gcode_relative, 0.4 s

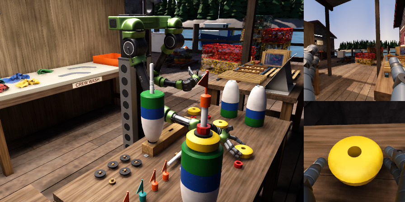R 740 -103 30, 86 12 -50, 13 -99 0, 107, tips 0 -63 146, 12 62 147, -12 61 147. L 179 441 311, -39 84 38, 88 46 -12, 126, tips 0 75 145, 12 -74 147, -12 -74 147. Base. Camera 1048 -1289 726, -58 74 -34, 79 61 -1

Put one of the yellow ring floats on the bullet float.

T1 G91 G1 X4.5 Y0.7 Z-5.1 A0.0 B0.0 C0.0 S92.1
T1 M100 (thumb) 0.0 5.8 0.0
T1 M100 (index) 0.0 -5.6 -0.1
T1 M100 (middle) 0.0 -6.3 -0.2
